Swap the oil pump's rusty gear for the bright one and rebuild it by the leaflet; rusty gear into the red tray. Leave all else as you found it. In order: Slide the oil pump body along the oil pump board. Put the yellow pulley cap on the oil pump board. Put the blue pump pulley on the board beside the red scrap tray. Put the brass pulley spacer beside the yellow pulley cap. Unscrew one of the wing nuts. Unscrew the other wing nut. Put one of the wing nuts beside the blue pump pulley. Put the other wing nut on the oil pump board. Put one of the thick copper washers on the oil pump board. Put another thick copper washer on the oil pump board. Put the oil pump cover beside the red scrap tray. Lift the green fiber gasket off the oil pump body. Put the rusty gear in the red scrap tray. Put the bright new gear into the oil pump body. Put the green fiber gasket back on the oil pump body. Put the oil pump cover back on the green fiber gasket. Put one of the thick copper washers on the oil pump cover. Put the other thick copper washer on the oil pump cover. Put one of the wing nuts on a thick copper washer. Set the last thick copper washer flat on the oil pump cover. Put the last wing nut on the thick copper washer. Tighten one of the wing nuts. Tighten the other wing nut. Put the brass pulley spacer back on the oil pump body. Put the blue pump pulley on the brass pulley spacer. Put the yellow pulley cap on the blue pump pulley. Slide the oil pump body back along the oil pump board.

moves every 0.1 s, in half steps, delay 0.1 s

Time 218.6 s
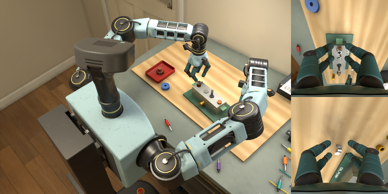C549 R586748446500600501446501416039t519472631i519528631m481528631r481471631e556681375 L534730477500600500582500558026t519521631i519478631m481478631r481522631e458673488

hold
hold
hold
R491512496500510500500
R485526492499520498500
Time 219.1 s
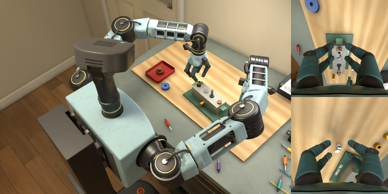C549 R586746446500600500446500416039t519472631i519528631m481528631r481471631e556680375 L534730477500600500582500558026t519521631i519478631m481478631r481522631e458673488

R483540489499524498500
R485544488500524500500
R488542490
R492534493
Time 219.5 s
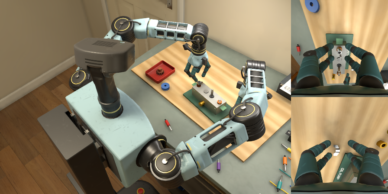C549 R583752444501600500435500424039t519472631i519528631m481528631r481471631e557682373 L534730477500600500582500558026t519521631i519478631m481478631r481522631e458673488

R492520493
R490508489
R489498488
R487492489
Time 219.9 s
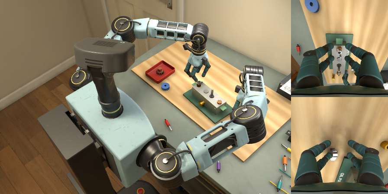C549 R582756443500600500434500425039t519472631i519528631m481528631r481471631e558683372 L534730477500600500582500558026t519521631i519478631m481478631r481522631e458673488

R487492489
R487492489
R489494488
R489494488
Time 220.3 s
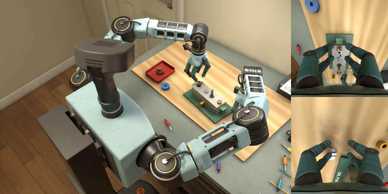C549 R580755442500600500434501425039t519472631i519528631m481528631r481471631e559681370 L534730477500600500582500558026t519521631i519478631m481478631r481522631e458673488

R488496486
R488496486
R486494487
R486494487
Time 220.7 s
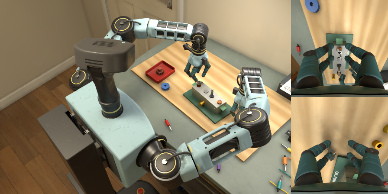C549 R579754440500600500434501425039t519472631i519528631m481528631r481471631e559680367 L534730477500600500582500558026t519521631i519478631m481478631r481522631e458673488

R489494488
R489494488
R490482489
R491470491
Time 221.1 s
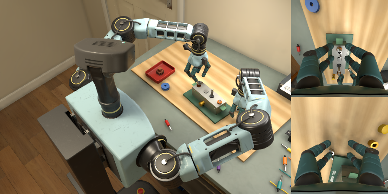C549 R577754438501600500434501425039t519472631i519528631m481528631r481471631e560679365 L534730477500600500582500558026t519521631i519478631m481478631r481522631e458673488

R495462494e496478500
R496460497e495480503
R497472499
hold
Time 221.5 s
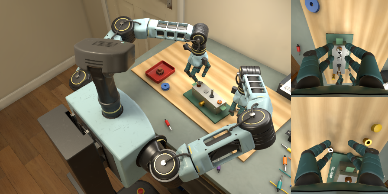C549 R576748437500600500434500425039t519472631i519528631m481528631r481471631e560675363 L534730477500600500582500558026t519521631i519478631m481478631r481522631e458673488

hold
hold
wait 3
R498498501
hold
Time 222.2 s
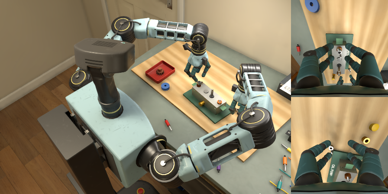C549 R576747437500600500434500425039t519472631i519528631m481528631r481471631e559675363 L534730477500600500582500558026t519521631i519478631m481478631r481522631e458673488

hold
hold
R503500505500496500500t500505500i500495500m500495500r500506500
R510502511500492500500
R521506523498486501500t500505500i500495500m500495500r500506500
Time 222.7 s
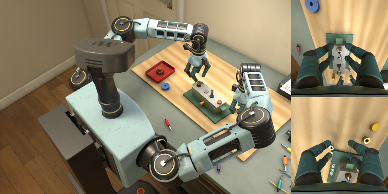C549 R577747438500600500435500424035t519474631i519526631m481526631r481474631e559675365 L534730477500600500582500558026t519521631i519478631m481478631r481522631e458673488

R527510531500480500500i500496499m500496499r500504499
R524514528500482500500t500506499i500491498m500491498r500509498
R514516518t500502500i500497500m500497500r500504499
R504512507t500500501i500501501m500501501r500499501
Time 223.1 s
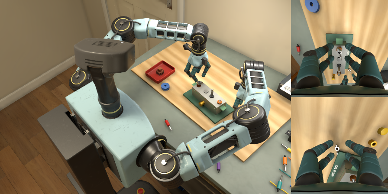C549 R581748442499600499442499419025t519479631i519520630m481520630r481480631e558678370 L534730477500600500582500558026t519521631i519478631m481478631r481522631e458673488

Rt500498501r500496501
hold
hold
hold
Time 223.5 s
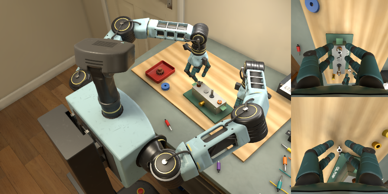C549 R581750443500600500443499418026t519479631i519521631m481521631r481479631e557680371 L534730477500600500582500558026t519521631i519478631m481478631r481522631e458673488

R499514498500498500500
R499528498
R499538498501498497500
R499536498
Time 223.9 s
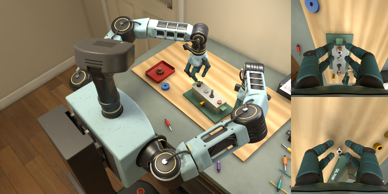C549 R581753443500600499444499417026t519479631i519521631m481521631r481478631e558681372 L534730477500600500582500558026t519521631i519478631m481478631r481522631e458673488

R497524499
hold
hold
Rt500506500i500495500m500495500r500505500
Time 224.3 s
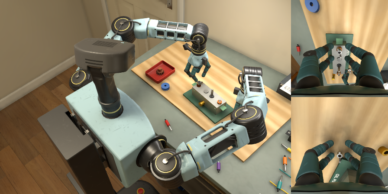C549 R582757443501600500444500417026t519479631i519521631m481521631r481478631e558683372 L534730477500600500582500558026t519521631i519478631m481478631r481522631e458673488

hold
Rt500506500i500495500m500494500r500505500
Rt500506500i500495500m500494500r500505500
Rt500506500i500495500m500495500r500505500
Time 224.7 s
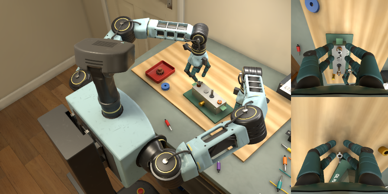C549 R582757443501600500444500417015t519485632i519516631m481516631r481483631e558683372 L534730477500600500582500558026t519521631i519478631m481478631r481522631e458673488

Rt500506500i500495500m500494500r500505500
Rt500506500i500495500m500499500r500500499
R499500498t500506499i500495500m500500499r500500499
R499500498i500495500
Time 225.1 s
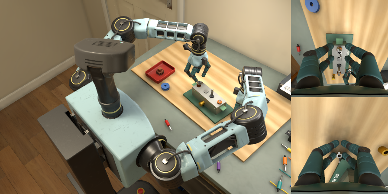C549 R581757443501600500444500417001t519493632i519511631m481514632r481484632e558683372 L534730477500600500582500558026t519521631i519478631m481478631r481522631e458673488

R499494498t500502500i500495500
R499488498t500503499i500496498m500494498r500505499
R497478499i500495497m500492498r500506498
R495468498m500493498
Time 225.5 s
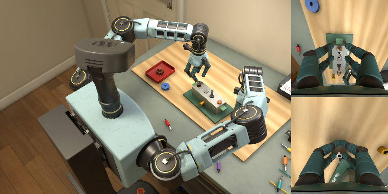C549 R582756443501600500444500417000t519495631i519508632m481514631r481485631e558682372 L534730477500600500582500558026t519521631i519478631m481478631r481522631e458673488

R486446498500504500500t500503498i500496498
R476426497500510500500
R462412497500516500500
R456412498500520500500
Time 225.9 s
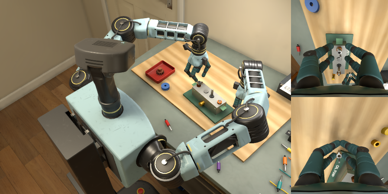C549 R579747443501600500442501419000t519495631i519508631m481513631r481485631e558678370 L534730477500600500582500558026t519521631i519478631m481478631r481522631e458673488

R454432499499520503500
R457454500499518503500
R453468500498520501500t500502499
R445472497500526500500
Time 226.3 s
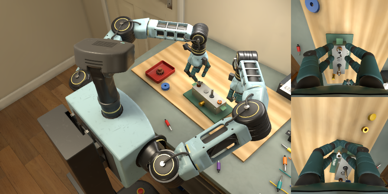C549 R572736443501600500433501426000t519495631i519508631m481513631r481485631e557672368 L534730477500600500582500558026t519521631i519478631m481478631r481522631e458673488

R433476496500532500500e491470496
R428482496501534502500e490472498
R443498498501526502500
R463512499499516503500i500497498
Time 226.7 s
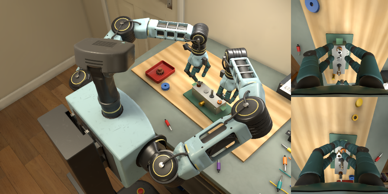C549 R562732443501600500421501439000t519495631i519508631m481513631r481485631e556667367 L534730477500600500582500558026t519521631i519478631m481478631r481522631e458673488

R481516498
hold
R496502497500500500500
hold
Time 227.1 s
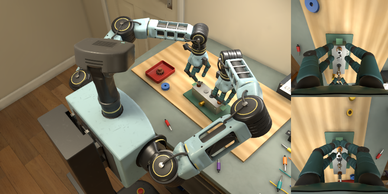C549 R558734443500600500418500443000t519495630i519508630m481513631r481485631e555666367 L534730477500600500582500558026t519521631i519478631m481478631r481522631e458673488

hold
hold
R499500498
R498506501
R498512501
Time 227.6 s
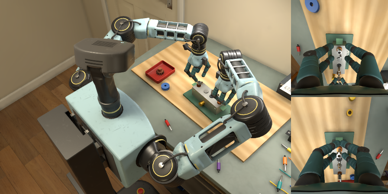C549 R558734443500600500418500443000t519495630i519508630m481513631r481485631e555666367 L534730477500600500582500558026t519521631i519478631m481478631r481522631e458673488

R497518499
R499518498
R499512498t500497500i500501500m500498499r500502499
Rt500489501i500508501m500504500r500497500
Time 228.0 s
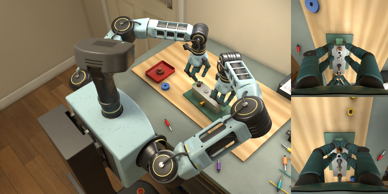C549 R558737443500600500418500443000t519495630i519508630m481513631r481485631e556667367 L534730477500600500582500558026t519521631i519478631m481478631r481522631e458673488

Rt500484501i500513501m500507500r500494500
Rt500487500m500507499r500494500
Rt500493500i500507500m500505500
hold
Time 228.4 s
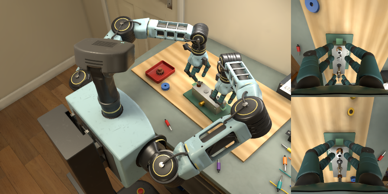C549 R558738443500600500418500443024t519480631i519520631m481520631r481480631e556668368 L534730477500600500582500558026t519521631i519478631m481478631r481522631e458673488

hold
R498496496
R499484498
R497470499
R497458499
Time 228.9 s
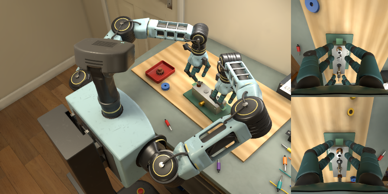C549 R558737443500600500418500443026t519479631i519521631m481521631r481478631e556667367 L534730477500600500582500558026t519521631i519478631m481478631r481522631e458673488

R496458497
R498470496500502500500
R499484498
hold
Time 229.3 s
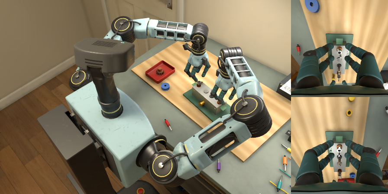C549 R558731443500600500418500443026t519479631i519521631m481521631r481478631e555665367 L534730477500600500582500558026t519521631i519478631m481478631r481522631e458673488

hold
hold
L502500490500490500500t500495500i500506500m500507500r500494500
L507504483500478500500m500511500r500489500
